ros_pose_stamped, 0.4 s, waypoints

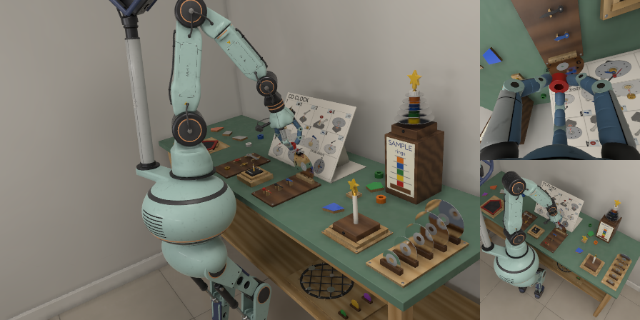R 276 -199 168, 23 -13 -96, 87 47 14, 25, tips 0 -22 146, 17 10 146, -17 9 145. Base. Camera -850 -1127 742, 62 68 -39, 68 -71 -15
pose: {position: {x: 0.2761, y: -0.1993, z: 0.1679}, orientation: {x: 0.514, y: 0.847, z: 0.002, w: 0.133}}
gripper: {position: 0.0253}
thumb: {thumb_x: 0.0000, thumb_y: -0.0225, thumb_z: 0.1458}
index: {index_x: 0.0174, index_y: 0.0100, index_z: 0.1458}
middle: {middle_x: -0.0169, middle_y: 0.0095, middle_z: 0.1453}
base: {forward: 0.0000, left: 0.0000, turn_left: 0.000}

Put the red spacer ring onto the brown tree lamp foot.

pose: {position: {x: 0.2138, y: -0.3294, z: 0.1800}, orientation: {x: 0.613, y: 0.780, z: -0.020, w: 0.123}}
gripper: {position: 0.0107}
thumb: {thumb_x: 0.0000, thumb_y: -0.0133, thumb_z: 0.1423}
index: {index_x: 0.0060, index_y: 0.0027, index_z: 0.1400}
middle: {middle_x: -0.0063, middle_y: 0.0032, middle_z: 0.1401}
base: {forward: 0.0001, left: 0.0002, turn_left: 0.000}
